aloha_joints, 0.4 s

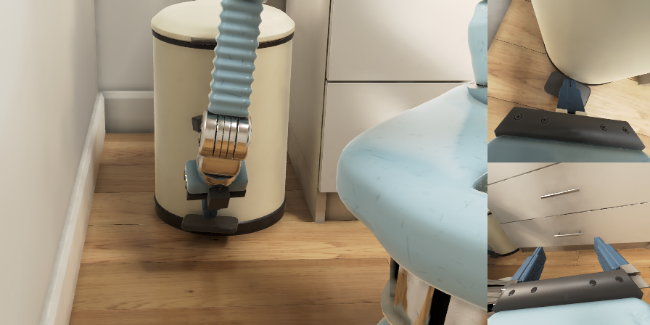R joints 17 67 -5 135 113 78 -32, 408 -39 299, 55 83 -14, 83 -55 0, 94. L joints 88 63 -13 100 133 47 11, 76 672 70, 37 46 -81, 78 -63 0, 0. Torso joints 117. Camera -858 -163 668, 72 59 -38, 64 -77 3
[1.536, 1.102, -0.234, 1.739, 2.315, 0.814, 0.199, 0.00, 0.298, 1.170, -0.094, 2.360, 1.974, 1.363, -0.557, 1.00, 0.117]

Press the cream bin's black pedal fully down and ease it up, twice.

[1.517, 0.954, -0.264, 1.988, 2.345, 0.892, 0.114, 0.45, 0.298, 1.170, -0.094, 2.359, 1.974, 1.363, -0.557, 1.00, 0.117]
